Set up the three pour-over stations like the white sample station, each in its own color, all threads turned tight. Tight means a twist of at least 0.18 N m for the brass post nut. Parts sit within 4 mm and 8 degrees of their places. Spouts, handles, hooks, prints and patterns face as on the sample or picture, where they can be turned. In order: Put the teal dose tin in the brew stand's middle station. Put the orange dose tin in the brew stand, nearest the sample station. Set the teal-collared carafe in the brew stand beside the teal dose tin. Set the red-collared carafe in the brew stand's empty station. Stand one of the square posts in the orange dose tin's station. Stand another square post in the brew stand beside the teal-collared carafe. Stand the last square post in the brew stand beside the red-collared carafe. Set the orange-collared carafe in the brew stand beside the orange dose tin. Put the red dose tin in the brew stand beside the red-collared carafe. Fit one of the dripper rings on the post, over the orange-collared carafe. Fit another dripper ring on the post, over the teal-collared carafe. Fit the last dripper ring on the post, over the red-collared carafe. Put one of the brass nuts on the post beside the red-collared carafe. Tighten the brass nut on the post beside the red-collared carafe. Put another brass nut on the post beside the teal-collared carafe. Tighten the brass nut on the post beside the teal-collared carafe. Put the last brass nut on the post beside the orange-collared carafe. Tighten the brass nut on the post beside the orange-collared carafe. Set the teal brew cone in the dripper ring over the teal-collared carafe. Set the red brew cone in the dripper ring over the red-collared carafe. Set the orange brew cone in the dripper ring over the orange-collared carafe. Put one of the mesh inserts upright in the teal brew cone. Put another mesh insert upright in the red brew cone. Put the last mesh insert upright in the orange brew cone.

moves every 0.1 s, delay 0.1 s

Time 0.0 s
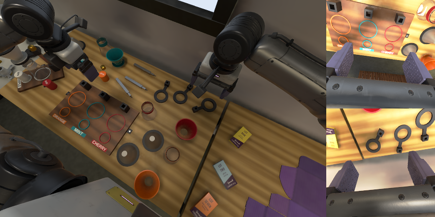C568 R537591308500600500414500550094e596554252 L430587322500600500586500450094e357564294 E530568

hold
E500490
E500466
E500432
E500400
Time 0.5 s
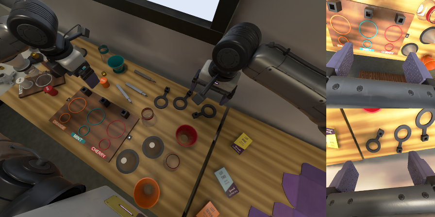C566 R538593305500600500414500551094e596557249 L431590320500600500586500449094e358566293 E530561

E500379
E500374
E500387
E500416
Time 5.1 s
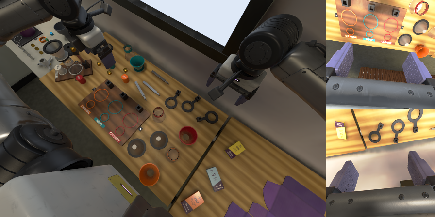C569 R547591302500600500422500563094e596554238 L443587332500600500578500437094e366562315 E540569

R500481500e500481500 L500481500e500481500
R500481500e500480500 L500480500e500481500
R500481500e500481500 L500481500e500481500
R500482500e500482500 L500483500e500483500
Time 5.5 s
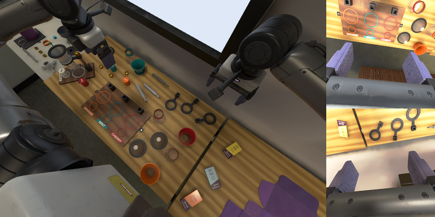C568 R546591298500600500423500564094e595554234 L442587329500600500577500436094e365562314 E540569

R500482500e500482500 L500482500e500482500
R500482500e500482500 L500481500e500481500
R500481500e500482500 L500481500e500481500
R500483500e500483500 L500483500e500483500
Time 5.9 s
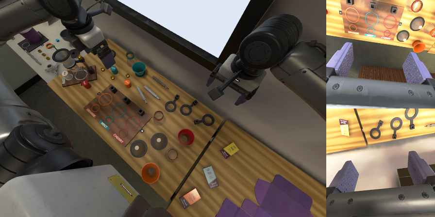C569 R550588301500600500423500564094e598551236 L446584332500600500577500436094e369559317 E540569

R500483500e500483500 L500483500e500483500
R500483500e500482500 L500483500e500483500
R500482500e500482500 L500482500e500482500
R500483500e500483500 L500483500e500483500
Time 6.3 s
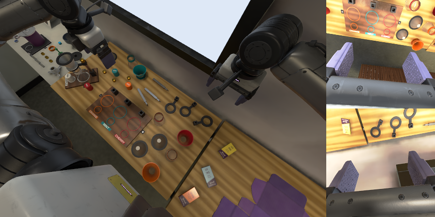C569 R546593297500600500424500565094e594557232 L443589329500600500576500435094e366565315 E540569

R500483500e500483500 L500484500e500483500
R500484500e500483500 L500484500e500484500
R500483500e500483500 L500482500e500483500
R500483500e500483500 L500482500e500483500
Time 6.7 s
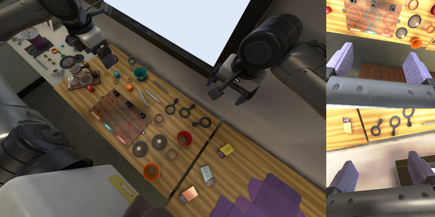C569 R549592299500600500424500564094e597557234 L446589331500600500576500436094e369565316 E540569

R500483500e500483500 L500483500e500483500
R500483500e500483500 L500484500e500483500
R500483500e500484500 L500484500e500483500
R500484500e500484500 L500484500e500485501
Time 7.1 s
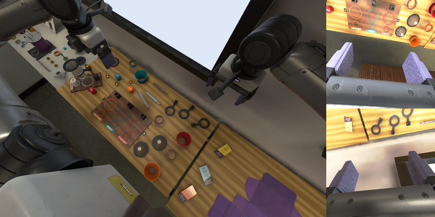C569 R548591296500600500423500564094e597555231 L445587327500600500577500436094e367563312 E540569

R500484500e500483500 L500483500e501485501
R500485500e500483500 L501485500e501486501
R500488500e501485500 L500488500e501490501
R500492500e500490500 L500492500e500493500
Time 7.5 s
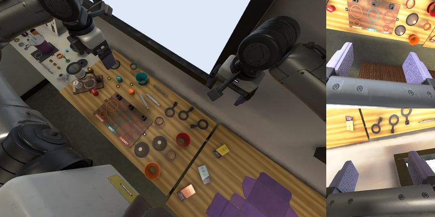C569 R550590298500600500423500564094e598553233 L447586330500600500577500436094e370562315 E540569

R500496500
L500498500
hold
hold
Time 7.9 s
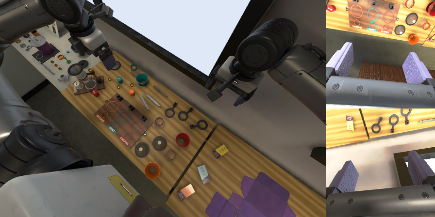C569 R550592301500600500423500564094e599556237 L447588332500600500577500436094e369564317 E540569

hold
B500502502
B500508508
B500517517
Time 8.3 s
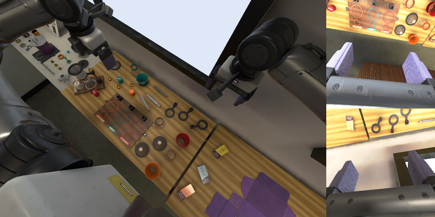C569 R549592302500600500423500564094e599555237 L446588332500600500577500437094e369564317 E540569

B500525526
B501533533
B502541540
B503548547
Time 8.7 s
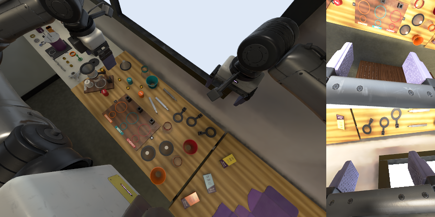C569 R543592306500600500421500562094e593556243 L439589334500600500579500438094e362565317 E540569

B505554553
B508559558
B511563561
B515566564
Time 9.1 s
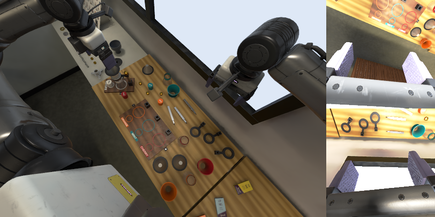C569 R547590306500600500422500562094e600554237 L443587335500600500579500438094e371563317 E540569

B519567566
B522567567
B525565566
B528562564
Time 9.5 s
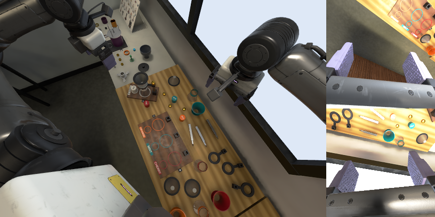C569 R547593304500600500422500562094e600556234 L443589333500600500578500438094e371566315 E540569

B529558562
B530553559
B530546554
B528540548
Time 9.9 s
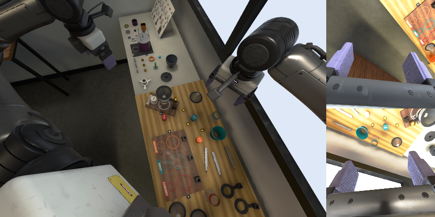C569 R546591304500600500422500562094e598555234 L443587332500600500578500438094e369564315 E540569

B525534542
B521527535
B517520527
B512513518
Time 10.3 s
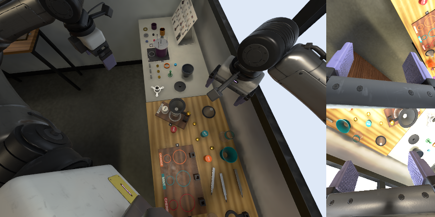C569 R546591305500600500422500562094e596555241 L442588333500600500578500438094e366564316 E540569

B507507510
hold
hold
hold
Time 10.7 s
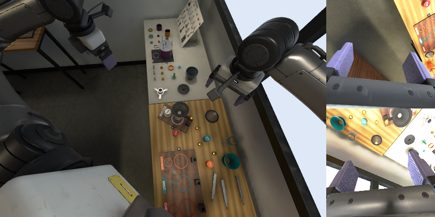C569 R548594300500600500423500564094e597557235 L445590331500600500577500436094e368566316 E540569

hold
hold
R501505499500500500478
R503512498500501500500
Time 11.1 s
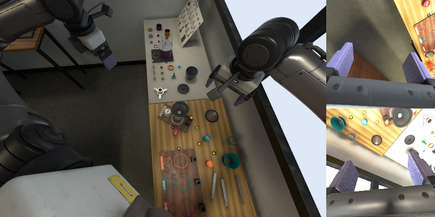C569 R549594300500600500423500564094e597558235 L445590331500600500577500436094e368566316 E540569

R505524496
R507534495500502500500
R509543494500503500500
R511549493500503500500
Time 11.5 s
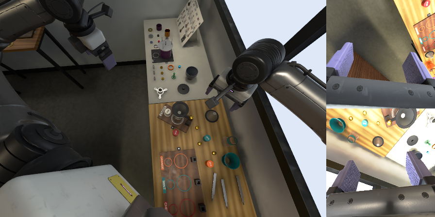C569 R552608298500600500425500567078e600566232 L445590331500600500577500436094e368566316 E540569

R511552492500503500500
R511552492500503500500e507526488
R511552492500503500500e506524488
R512552492500503500500
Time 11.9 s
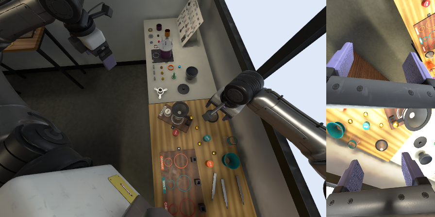C569 R556631295500600500428500570072e603578228 L445590331500600500577500436094e368566316 E540569

R512552492500503500500
R511551492500503500500
R511552492500503500500
R511552492500503500500e499524491
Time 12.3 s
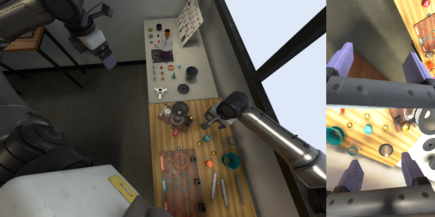C569 R561653291500600500432500573072e603590223 L445590331500600500577500436094e368566316 E540569

R512551492501503500500e498523491
R512551492501503500500e496525492
R511552492500503500500e494526493
R511552492500503500500e492526494
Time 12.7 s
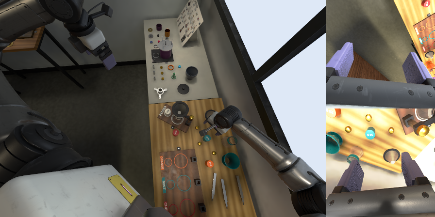C569 R566673288500600500435500576072e602598220 L445590331500600500577500436094e368566316 E540569

R511551492500503500500e491525495
R511551492500503499500
R511552492500503499500
R511552492501503500500
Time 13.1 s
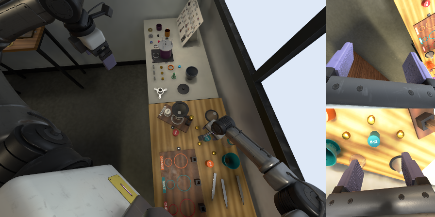C569 R571698284500600499438501579072e596612218 L445590331500600500577500436094e368566316 E540569

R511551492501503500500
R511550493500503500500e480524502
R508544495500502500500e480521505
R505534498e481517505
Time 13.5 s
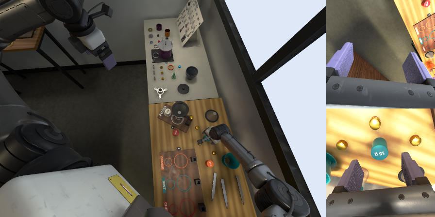C569 R575718281500600499442500581072e590621218 L445590331500600500577500436094e368566316 E540569

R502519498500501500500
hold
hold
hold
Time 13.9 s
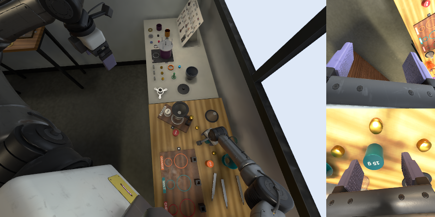C569 R576725281500600500442500582072e585626219 L445590331500600500577500436094e368566316 E540569

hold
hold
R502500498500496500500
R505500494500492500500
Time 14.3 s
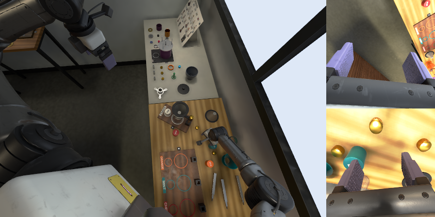C569 R576725281500600500441500581072e585626219 L445590331500600500577500436094e368566316 E540569

R508500490500488500500
R510500487500485500500
R511500486500483500500
R511500486500482500500
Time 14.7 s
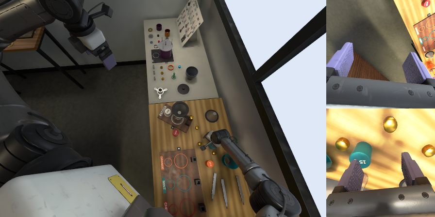C569 R580725276500600500427500569072e588625216 L445590331500600500577500436094e368566316 E540569

R511500486500483500500
R510500486500483500500
R509500489500486500500
R506500492500490500500e506495497
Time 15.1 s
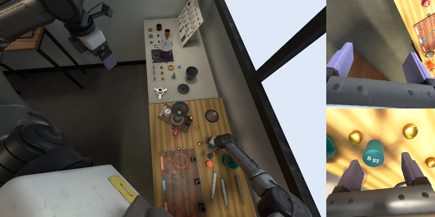C569 R585725270500600500411500546072e593623210 L445590331500600500577500436094e368566316 E540569

R503500496
R501500499500499500500
hold
hold
R502504501500500500488
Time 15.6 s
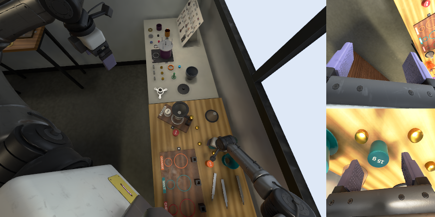C569 R586725269500600500409500542072e594622210 L445590331500600500577500436094e368566316 E540569

R504509502
R504514502
R504517501
R503518501
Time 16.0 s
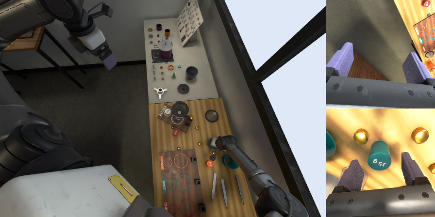C569 R587730269500600500409500542072e590626212 L445590331500600500577500436094e368566316 E540569

R501517500
R500513500501500500500
R500509500
R500504500
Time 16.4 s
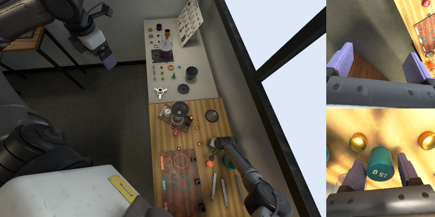C569 R588736269500600500409500542060e586629213 L445590331500600500577500436094e368566316 E540569

hold
R500501500
R500501500500500500460
R500500500500500500460
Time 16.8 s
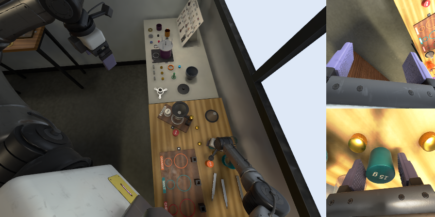C569 R587737270500600501409500542060e584630214 L445590331500600500577500436094e368566316 E540569

R500499500500500500460
hold
R500500500500500500460
R500500500500500500460
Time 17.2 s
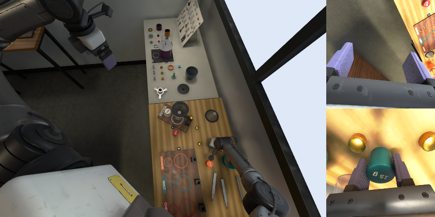C569 R587736270500600501409500542044e584630214 L445590331500600500577500436094e368566316 E540569

R500500500500500500490
R500500500500500500490
R500500500500500500490
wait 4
R500494500
R500486500
R501472500e523480494
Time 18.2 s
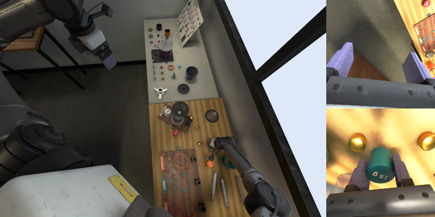C569 R587734269500600501409500542044e587628213 L445590331500600500577500436094e368566316 E540569

R500462499e529473491
R494460495500501500500
R485466488499503500500
R474479479499504500500
